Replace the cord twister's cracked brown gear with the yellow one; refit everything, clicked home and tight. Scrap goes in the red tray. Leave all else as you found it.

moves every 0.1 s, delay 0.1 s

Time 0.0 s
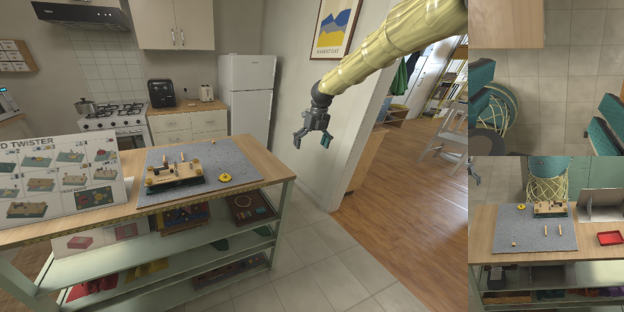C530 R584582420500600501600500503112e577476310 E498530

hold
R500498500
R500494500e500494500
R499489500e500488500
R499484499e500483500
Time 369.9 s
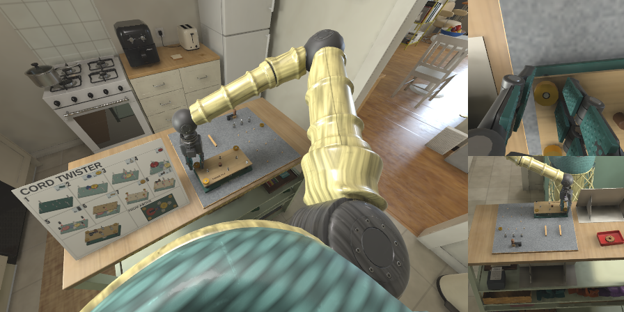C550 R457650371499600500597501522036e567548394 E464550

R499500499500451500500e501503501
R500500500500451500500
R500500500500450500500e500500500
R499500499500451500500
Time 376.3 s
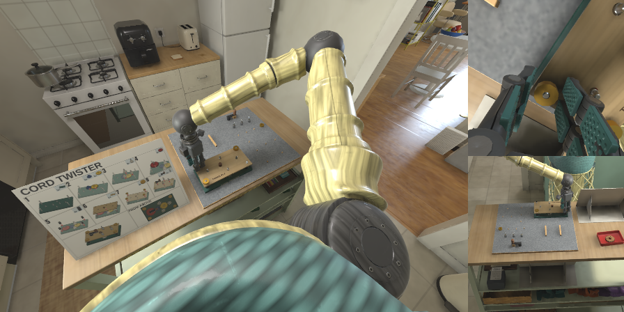C550 R457650371499600500573501431036e567548394 E464550

R499500499500483500500
R500499499500463500500e500501500
R500499500500453500500
R500500500500451500500e500501500
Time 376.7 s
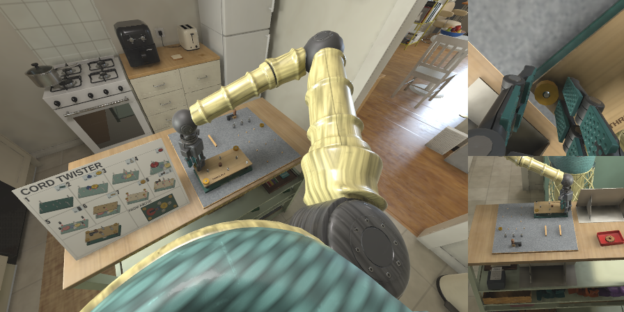C550 R457650371499600500593501463036e567548394 E464550

R500500500500450500500
R500500499500450500500e500501500
R499499499500451500500e499502500
R500500499500450500500
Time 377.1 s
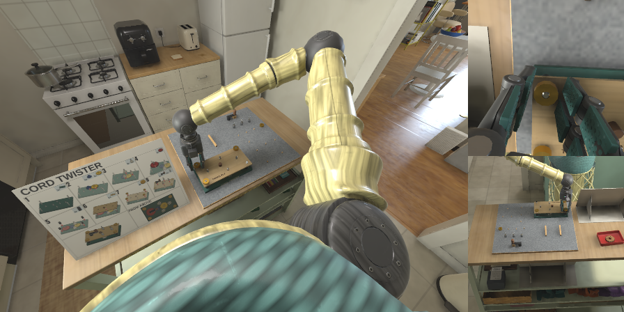C550 R457650371499600500593501536036e567548394 E464550

R500500500500450500500e499500500
R499499500500451500500e501503501
R499500500500451500500
R500500500500450500500e500500500
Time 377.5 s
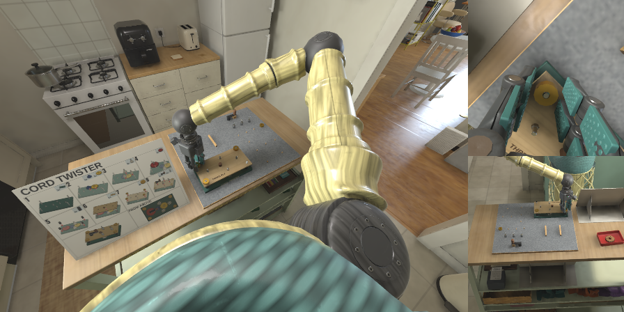C550 R457650371499600499543501590036e567549394 E464550

R500500499500450500500
R500500499500450500500e499500500
R500499500500451500500e500501500
R500500500500451500500
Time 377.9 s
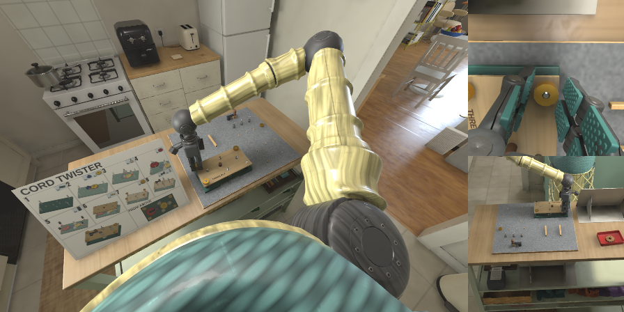C550 R457650371500600500468500595036e567548394 E464550

R500500500500450501500e502502500
R499499499500450500500
R500500499500451500500e499500500
R499500500500451500500e500501500
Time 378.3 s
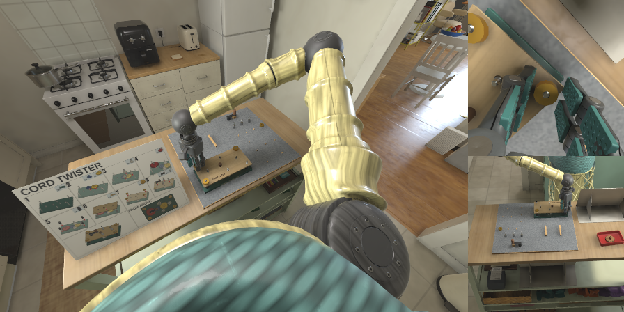C550 R456650371500600500412500547036e566549394 E464550

R500500500500450500500e501501500
R500499500500450500500e500500500
R500499499500451500500
R499500499500451500500e502501501
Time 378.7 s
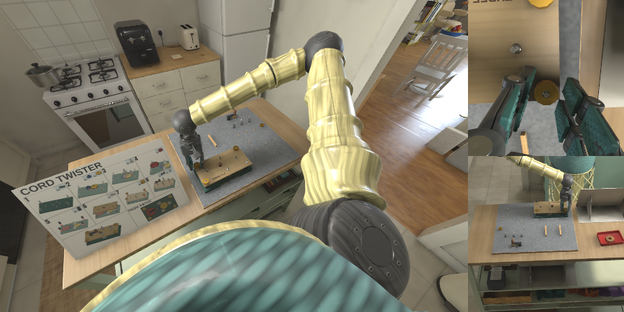C550 R457650371500600500404500473036e567549394 E464550

R499500499500450500500
R500500500500450500500e501501500
R500500500500451500500
R500500499499457500500e502502500
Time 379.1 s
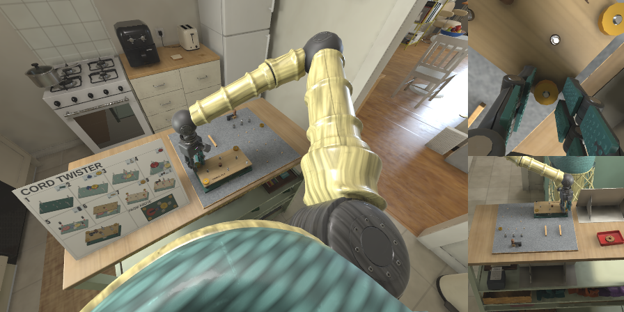C550 R457650371499600500448500414036e567549395 E464550

R500499499499475500500
hold
hold
R499500500500501500464
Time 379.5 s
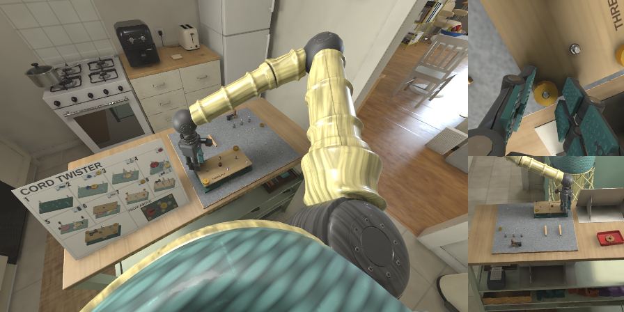C550 R457650371499600500477499403036e567549394 E464550

hold
hold
hold
hold
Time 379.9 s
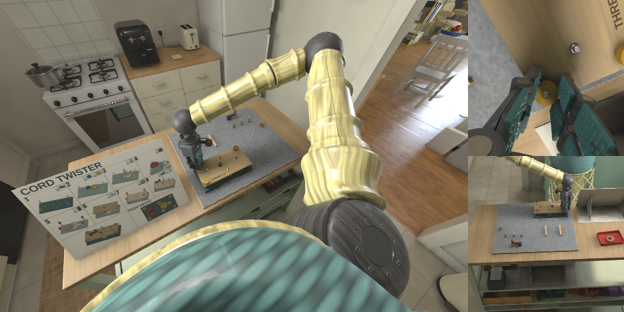C550 R457650371499600500477499403023e567549394 E464550

R500500500501515500500
R500500500501536500500e500500500
R500500500501548500500
R500500500500551500500e500501500
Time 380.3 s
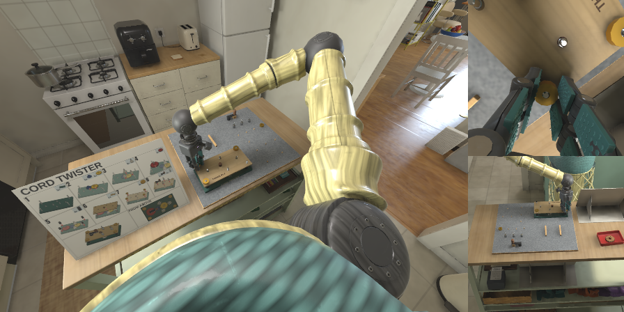C550 R457650371499600500444499417023e567549395 E464550

R500500500500551500500
R500500500500551500500e500501500
R499500500500551499500
R499500500500551499500e500500501
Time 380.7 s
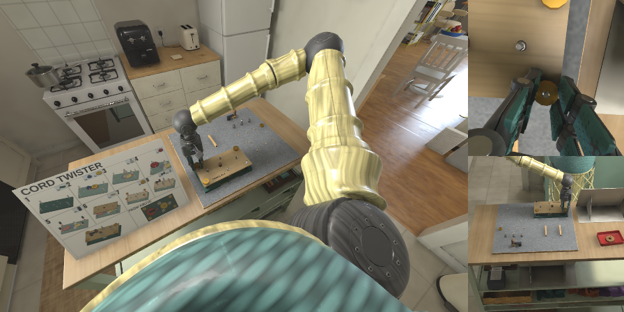C550 R457650371499600500402499480023e567549395 E464550

R499500499500550500500
R500500500501551500500e500501500
R500500500500551499500
R500500500500550499500e499500500
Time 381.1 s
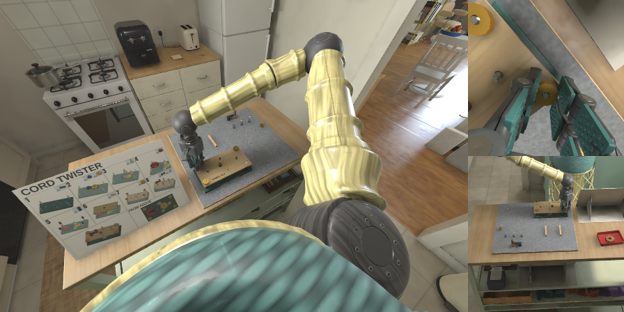C550 R457651371499600500416499554023e567549395 E464550

R499500500500551500500
R499500500500551500500e500500500
R499500500500551500500
R500500500500551500500e501502500
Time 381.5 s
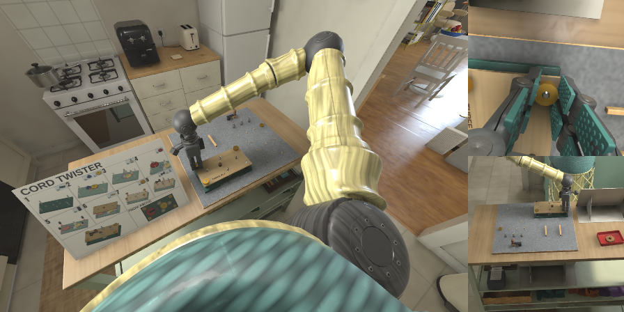C550 R457650371499600500478500598023e567549394 E464550

R499500500500550500500
R499500500500551499500e500500501
R499500500500551499500
R499500500500550500500e501501500
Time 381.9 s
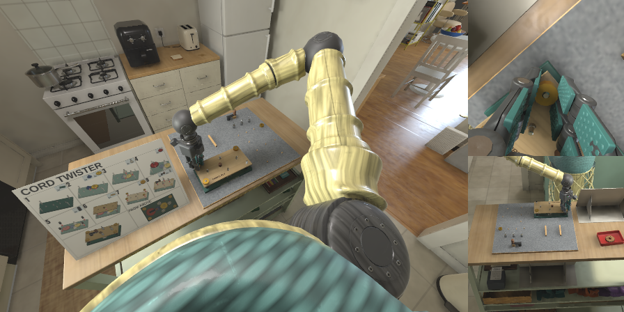C550 R457651371499600500553501585023e567549395 E464550

R500500500500550500500
R500500500500551500500e501501500
R499500500500551500500
R499500500500551500500e500501500
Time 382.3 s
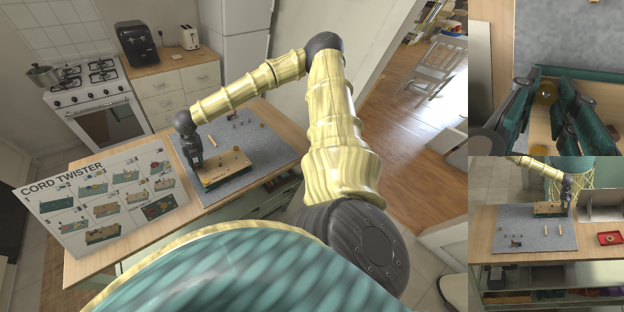C550 R457651371499600499597501524023e567549394 E464550

R499500500500551500500
R499500500500540499500e498499500
R499500500500520500500
hold
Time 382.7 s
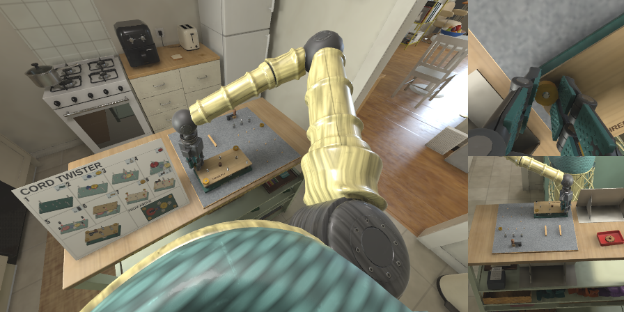C550 R457650371499600500593500463024e567548394 E464550

hold
R500500500501502500515
hold
R499499499500502500500
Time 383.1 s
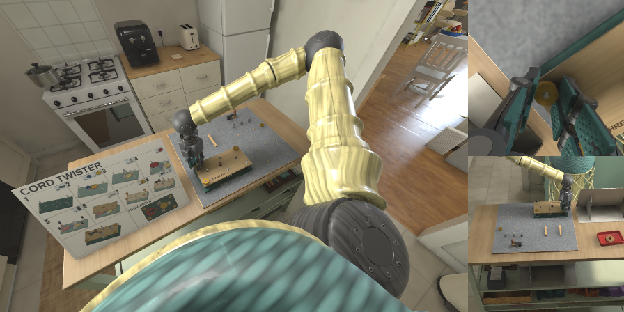C550 R457650371499600500592501461032e567548394 E464550

R500499499
hold
hold
hold
R499490500
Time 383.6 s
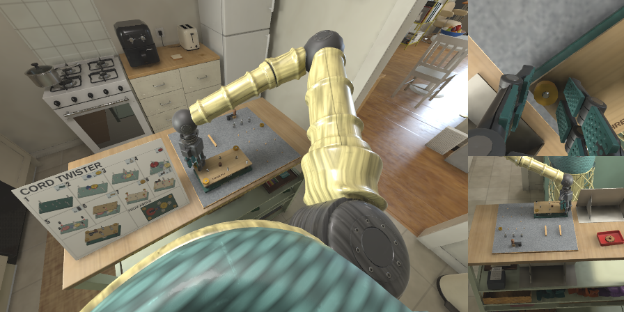C550 R457650371499600500592501460039e567548394 E464550

R501479501500498500503e508493497
R511477510500491500500e520494494
R522482521500482500500e534500492
R530490531500475500500e541506490
